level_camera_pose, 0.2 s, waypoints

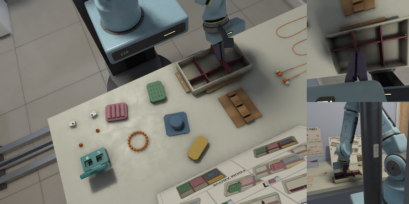R 121 585 435, 16 92 -37, -92 0 -39, 2. Base. Camera 1419, -12 89 44, 99 13 0
R530646359516592463408500461002 B500500500

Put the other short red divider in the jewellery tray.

R531649358514594468408500461000
